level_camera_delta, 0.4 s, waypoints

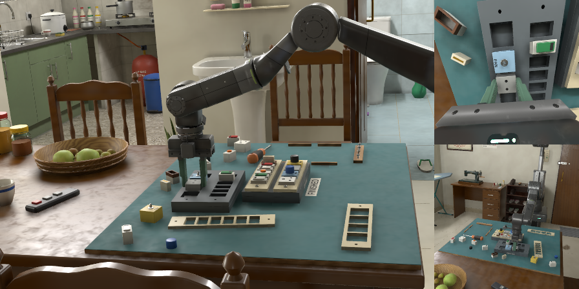R -94 516 1541, 0 100 0, 98 0 -20, 39. Base. Camera 573, -2 26 96, 100 7 0

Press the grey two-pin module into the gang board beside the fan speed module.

R499501500500500500530 B500500500
